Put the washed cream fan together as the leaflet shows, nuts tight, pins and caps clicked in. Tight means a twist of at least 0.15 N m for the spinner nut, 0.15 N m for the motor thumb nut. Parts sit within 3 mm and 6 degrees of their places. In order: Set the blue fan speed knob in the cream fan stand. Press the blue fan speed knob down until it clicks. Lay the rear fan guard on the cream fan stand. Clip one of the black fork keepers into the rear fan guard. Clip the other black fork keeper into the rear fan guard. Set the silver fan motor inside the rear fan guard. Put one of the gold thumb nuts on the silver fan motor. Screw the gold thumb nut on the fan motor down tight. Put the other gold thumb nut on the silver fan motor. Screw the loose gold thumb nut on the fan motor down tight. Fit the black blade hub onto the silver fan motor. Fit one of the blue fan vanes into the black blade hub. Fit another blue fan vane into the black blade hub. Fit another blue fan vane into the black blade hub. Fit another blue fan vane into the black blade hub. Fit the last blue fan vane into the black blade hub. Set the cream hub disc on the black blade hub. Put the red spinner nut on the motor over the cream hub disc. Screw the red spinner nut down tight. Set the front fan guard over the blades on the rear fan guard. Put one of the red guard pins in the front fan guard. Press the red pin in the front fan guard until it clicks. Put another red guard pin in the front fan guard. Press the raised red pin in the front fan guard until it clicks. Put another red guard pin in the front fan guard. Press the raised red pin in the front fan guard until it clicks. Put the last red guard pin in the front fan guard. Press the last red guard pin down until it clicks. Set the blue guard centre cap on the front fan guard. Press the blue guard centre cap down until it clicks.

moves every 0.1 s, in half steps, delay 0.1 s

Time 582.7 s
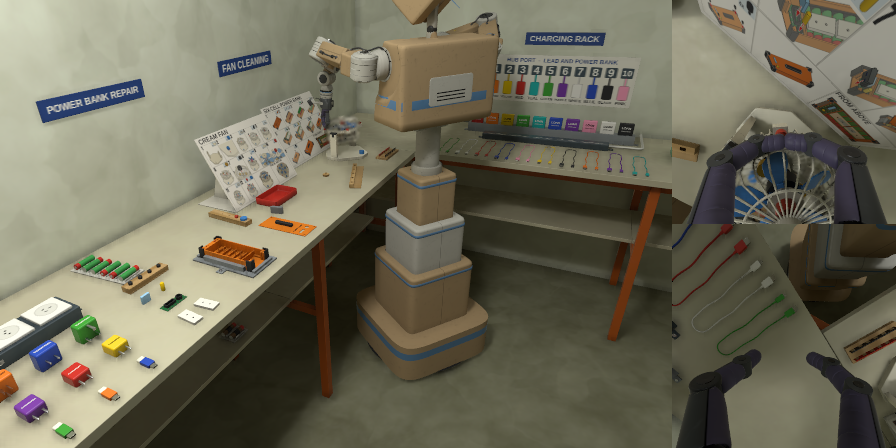C527 R615636806500600500409500458052t500465646i500534647e664546809 L478651795492600503474495596000t500507629i500495629e482558743

L499508496t500482487i500526479
Li500526480
L499508496
hold
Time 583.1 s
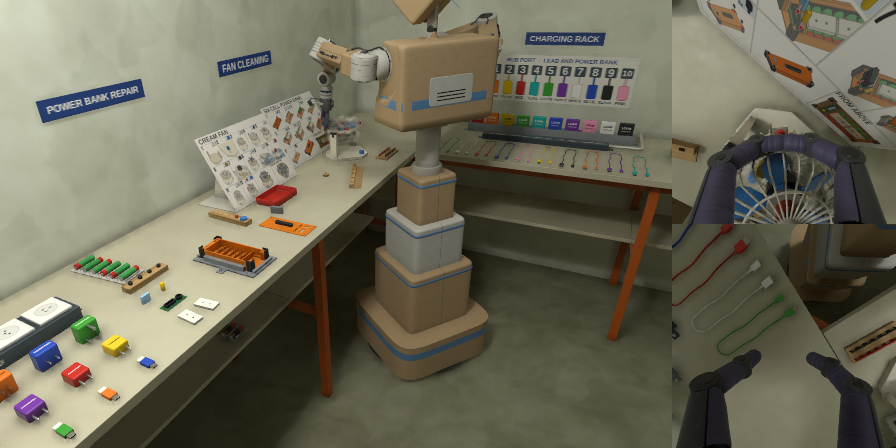C527 R615636806500600500409500458052t500465646i500534647e664546809 L478652796492600503474495596000t500505628i500495628e483559743

hold
hold
hold
L500508493
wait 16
L499496496
hold
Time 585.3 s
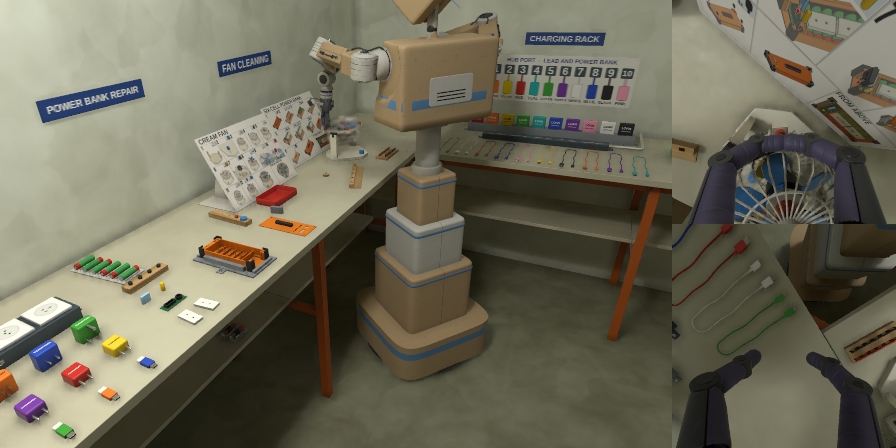C527 R615636806500600500409500458052t500465646i500534647e664546809 L478652796492600503474495596000t500506628i500496629e483559743

L499490496
L500480493500498500500i500526479
L499464491
L496452486500494500500t500484488i500525479
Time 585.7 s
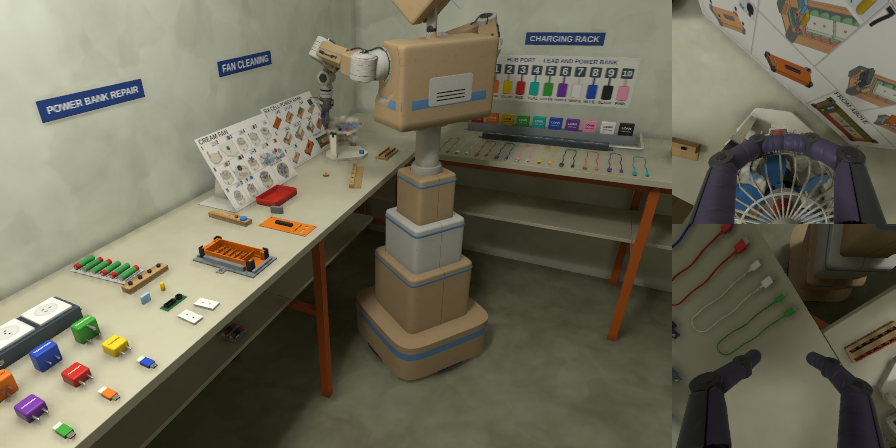C527 R615636807500600500409500458052t500465646i500534647e664546809 L478650795492600502474496596000t500506629i500496629e482557743

L482458462500480500500t500491492i500517486
L468474437499466498500t500504499i500499497
L463488433501464497500t500514502i500485501
L470494448499470498500t500515503i500483502
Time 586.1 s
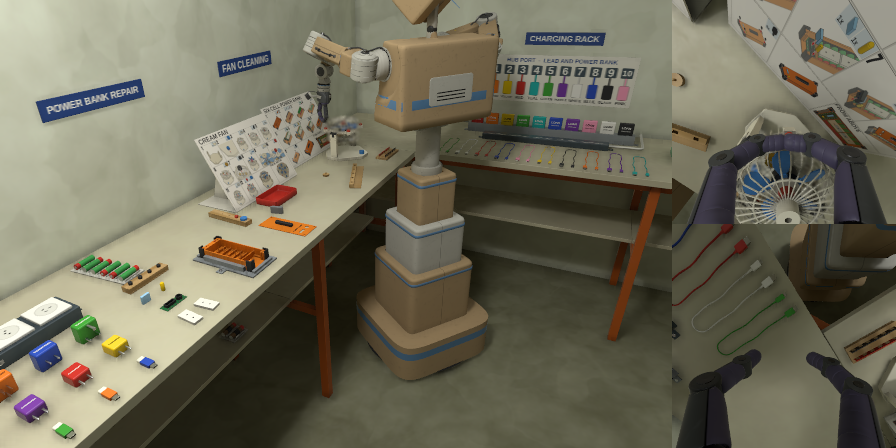C527 R615636807500600500409500458052t500465646i500534647e664546809 L475642789492600502461495592000t500507628i500496629e475552737

L485498469499484498500t500511502
L497498488499494498500
hold
Li500500501
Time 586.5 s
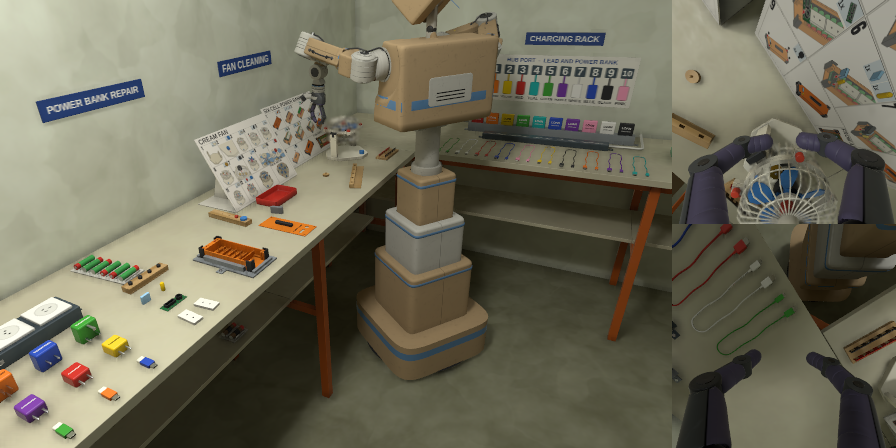C527 R615636806500600500409500458052t500465646i500534647e664546809 L471642782493600501449496586024t500521630i500480630e469552732

Lt500499500i500501500 B499501501
Li500501500 B495506509
B487515524
B478525541
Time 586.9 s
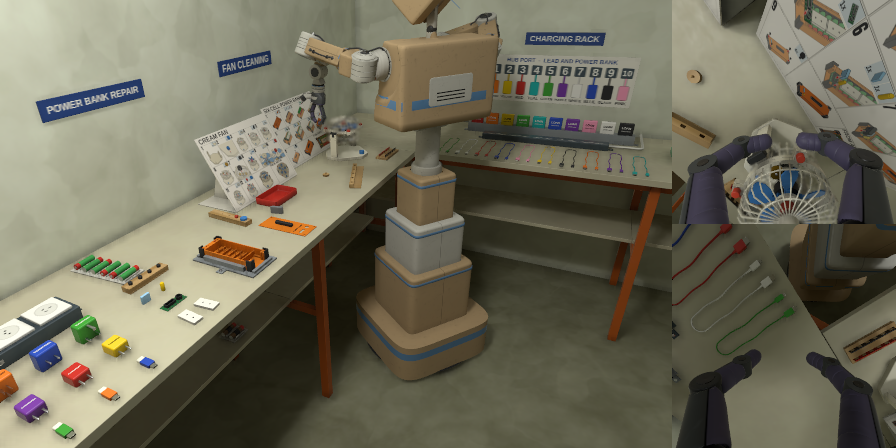C527 R615636806500600500409500458052t500465646i500534647e662546809 L471642782493600500448496586024t500521630i500480631e469552730

B471532554
B466538563
B464539565
B466537562
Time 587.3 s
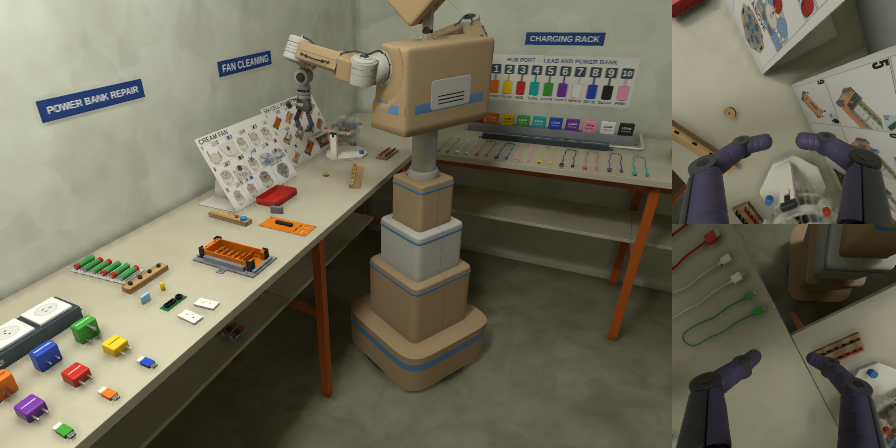C527 R593636793500600500417500444052t500465646i500534647e641545803 L454642747493600499436496577023t500520630i500480631e460552697

B472531552
B481521535
B490511518
hold
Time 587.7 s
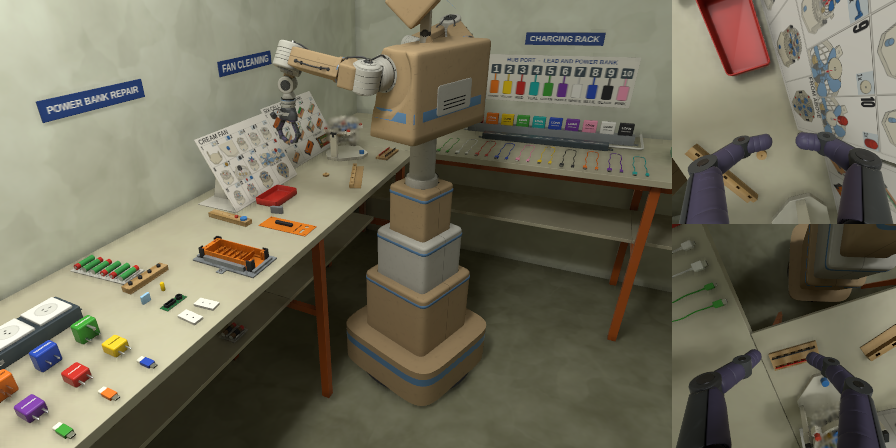C527 R575636777500600501425501434052t500465646i500534647e620546795 L444642713493600499426496567023t500520630i500480631e457552664

L505496503
hold
hold
hold
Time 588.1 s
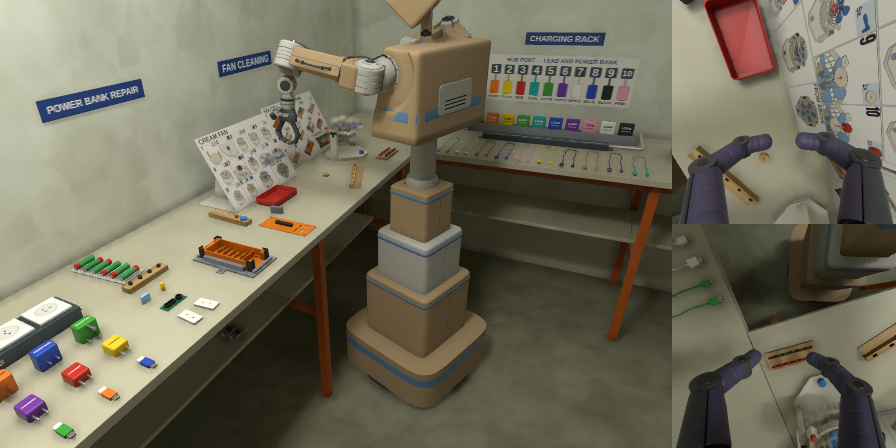C527 R573637777500600500426500432052t500465646i500534647e618546794 L443642710493600498425496566023t500520630i500480631e457552661

hold
hold
L491504476500486500500
L479512448500472500500
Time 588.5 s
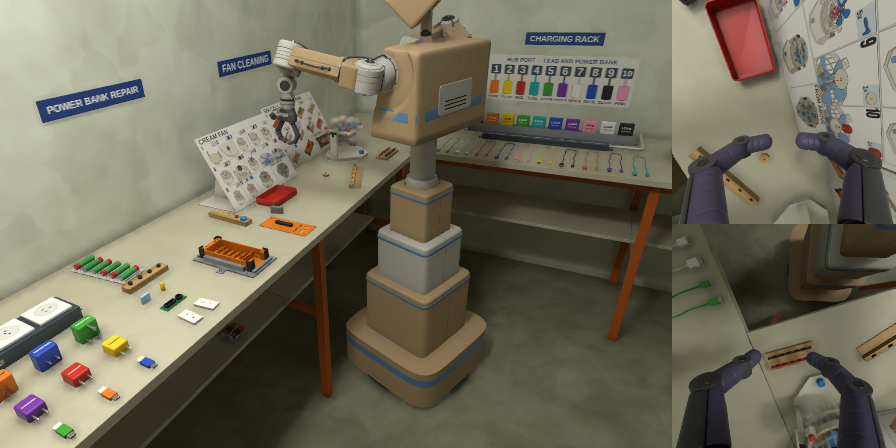C527 R573636776500600500426500432052t500465646i500534647e619546794 L443642709493600498425496566023t500520630i500480631e457552661

L467520420501458498500
L458524404501448498500
L452528395501440498500
L453528393501440498500
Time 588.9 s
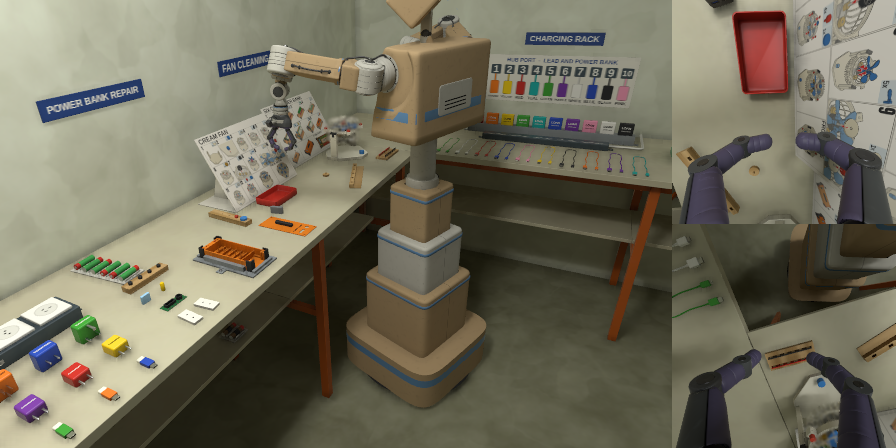C527 R573636776500600500426500432052t500465646i500534647e619546794 L437646695495600497410497543023t500520630i500480631e451555649

L453528393502440499500
L453528393502440499500
L452528391502438499500
L453528393502438499500
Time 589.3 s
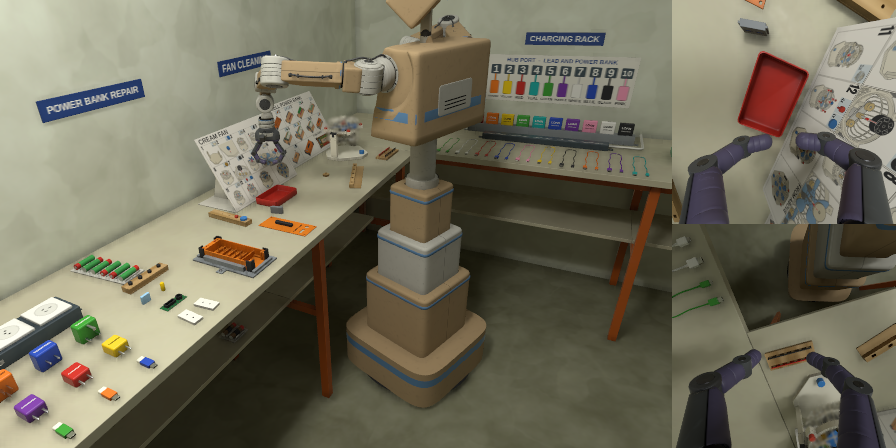C527 R573636776500600500426500432052t500465646i500534647e619546794 L428652676497600497400497506023t500520630i500480631e448560630

L453528393502440499500e505518443
L455526392502440499500e506516448
L455526394502440501500e506516455
L453528393502440501500
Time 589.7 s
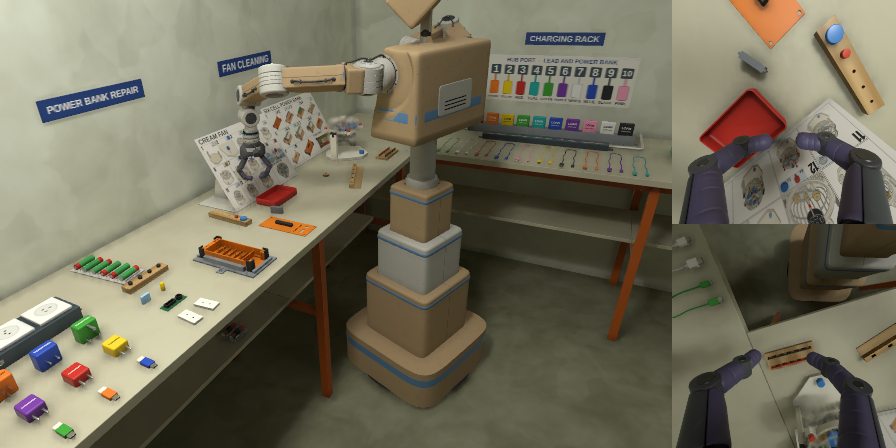C527 R573636776500600500426500432052t500465646i500534647e619546794 L416659651500600498409499458023t500520630i500480631e448564617

L455526399502442501500
L458526402502444501500
L467518422501456502500
L477512442501468502500
